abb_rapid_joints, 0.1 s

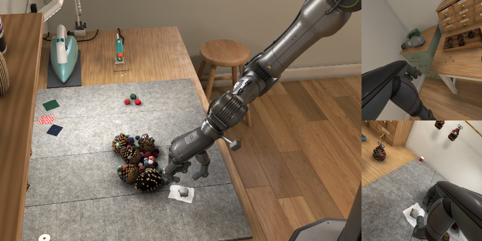R joints -9 32 121 3 -85 53, 448 -499 810, 0 -1 -100, 74 -67 1, 20, tips 20 29 128, 20 82 130, 7 51 88, -12 48 78, -25 47 71. L joints 33 13 97 10 -93 11, 728 265 950, 0 0 -100, -100 0 0, 114, tips 18 13 147, 25 -124 148, 5 -124 149, -15 -125 145, -33 -123 122. Torso joints 798. Camera 1256 2 1721, -67 -44 -59, -56 83 3
T_ROB_R: MoveAbsJ [-8.9,32.1,121.0,3.1,-85.4,52.7], vmax, fine, tool0;
T_ROB_R: g_MoveTo 19.7;
T_ROB_R: Set_thumb [20.0,29.3,128.3];
T_ROB_R: Set_index [20.3,82.2,130.0];
T_ROB_R: Set_middle [7.4,51.3,88.2];
T_ROB_R: Set_ring [-11.8,48.1,78.3];
T_ROB_R: Set_little [-25.2,47.0,70.6];
T_ROB_L: MoveAbsJ [33.4,13.5,97.5,9.9,-92.6,10.6], vmax, fine, tool0;
T_ROB_L: g_MoveTo 114.2;
T_ROB_L: Set_thumb [17.9,12.6,147.0];
T_ROB_L: Set_index [25.1,-124.1,148.4];
T_ROB_L: Set_middle [4.8,-124.5,149.1];
T_ROB_L: Set_ring [-14.9,-125.3,144.6];
T_ROB_L: Set_little [-33.4,-123.0,122.4];
Set_torso [798.2];

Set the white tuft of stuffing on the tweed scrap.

T_ROB_R: MoveAbsJ [-9.4,33.9,130.4,4.7,-94.5,54.3], vmax, fine, tool0;
T_ROB_R: g_MoveTo 20.0;
T_ROB_R: Set_thumb [20.3,29.7,128.6];
T_ROB_R: Set_index [20.3,82.3,129.9];
T_ROB_R: Set_middle [7.4,51.3,88.3];
T_ROB_R: Set_ring [-11.8,47.5,78.1];
T_ROB_R: Set_little [-25.0,47.0,70.6];
